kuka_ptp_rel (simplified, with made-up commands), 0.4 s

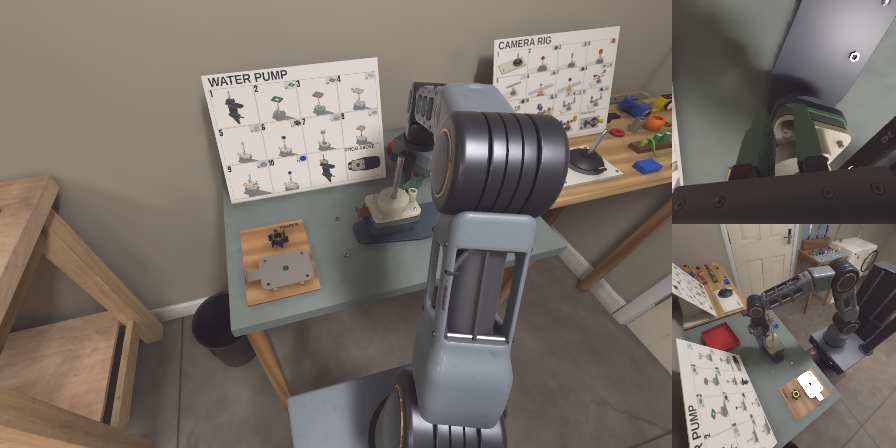R joints 19 25 90 1 67 -141, 514 -154 103, -2 3 -100, -86 -52 1, 20. Torso joints 424. Base. Head -14 49. Camera 16 147 590, 64 -16 -75, -25 -97 0

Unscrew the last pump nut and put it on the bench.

PTP_REL {A1 -0.02, A2 0.59, A3 0.58, A4 0.01, A5 -1.16, A6 -0.01}
